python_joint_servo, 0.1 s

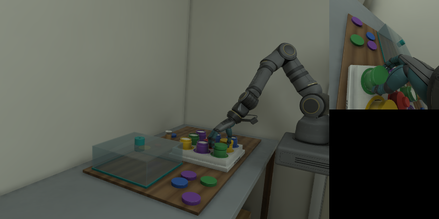R joints 21 34 67 128 -104 24 81, 374 285 99, 5 -1 -100, 71 70 3, 53, tips 12 5 104, 18 71 105, 2 71 105. Torso joints 529. Base. Camera 61 1247 420, 51 -84 -18, -85 -53 4
arm.servo_j([0.370, 0.590, 1.168, 2.241, -1.812, 0.421, 1.416])
arm.gripper.move(0.053)
arm.move_thumb(0.012, 0.005, 0.104)
arm.move_index(0.018, 0.071, 0.105)
arm.move_middle(0.002, 0.071, 0.105)
torso.move(0.529)
base.move(0.000, 0.000, 0.000)

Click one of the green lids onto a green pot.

arm.servo_j([0.389, 0.549, 1.193, 2.238, -1.722, 0.402, 1.352])
arm.gripper.move(0.055)
arm.move_thumb(0.012, 0.004, 0.104)
arm.move_index(0.018, 0.073, 0.105)
arm.move_middle(0.002, 0.072, 0.105)
